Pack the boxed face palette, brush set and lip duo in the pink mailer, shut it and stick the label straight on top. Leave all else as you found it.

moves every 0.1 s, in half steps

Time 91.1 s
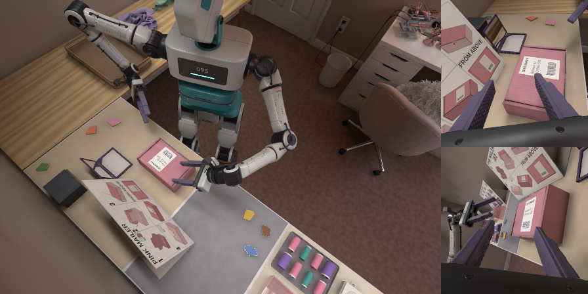C562 R426744413540521411471595510070e364664481 L468740345421555526531500595070e578719375

hold
hold
hold
hold
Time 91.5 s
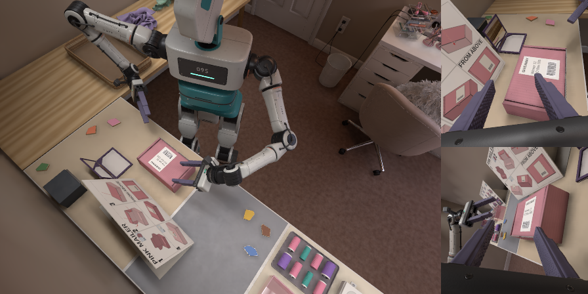C562 R426744413540521411471595510070e363664481 L468740345421555526531500595070e577719375

hold
hold
hold
hold
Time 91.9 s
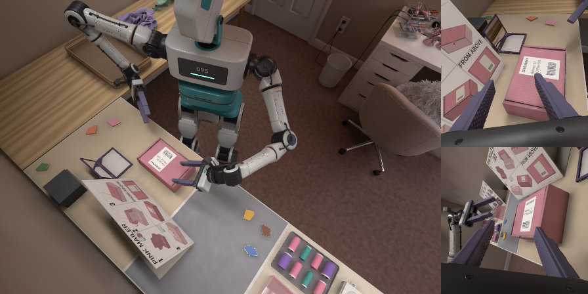C562 R426744413540521411471595510070e363664481 L468740345421555526531500595070e577719375

done
